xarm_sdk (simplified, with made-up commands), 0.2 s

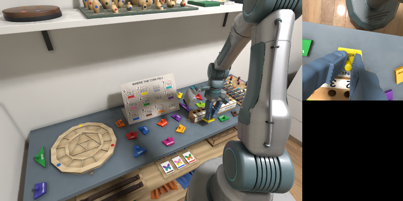R 273 -324 882, -8 8 -99, 51 86 3, 11. Base. Camera 68 364 1467, 53 -61 -59, -75 -66 1
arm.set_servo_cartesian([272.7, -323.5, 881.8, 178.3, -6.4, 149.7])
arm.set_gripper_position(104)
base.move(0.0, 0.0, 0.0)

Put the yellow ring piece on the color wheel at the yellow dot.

arm.set_servo_cartesian([291.2, -280.2, 904.9, 178.3, -6.5, 148.7])
arm.set_gripper_position(83)
base.move(0.0, 0.1, 0.0)
